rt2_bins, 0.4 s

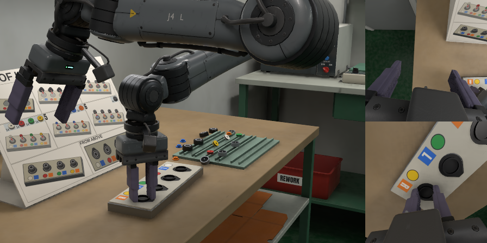R 234 115 35, 1 1 -100, -59 -81 -1, 27. L 326 295 228, 42 11 -90, -12 -98 -18, 94. Base. Camera -308 916 430, 47 -85 -24, -87 -49 0

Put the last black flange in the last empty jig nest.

0 128 128 128 128 128 128 140 128 128 128 128 128 128 0 128 128 128
